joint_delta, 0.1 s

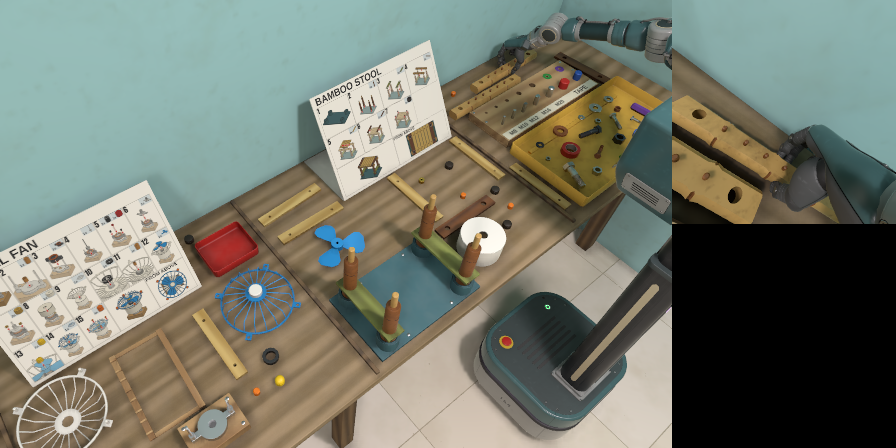R joints 72 45 -91 55 76 -35 17, 708 -346 22, 0 0 -100, 100 0 0, 28, tips 15 25 124, 24 68 126, 7 68 125, -10 41 59, -21 38 54. Torso joints 705. Base. Camera -154 1080 1181, 48 -38 -80, -62 -79 0

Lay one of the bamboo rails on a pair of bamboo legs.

R520521504537488474516485t503533487i498483495m499484494r500500499l501500500
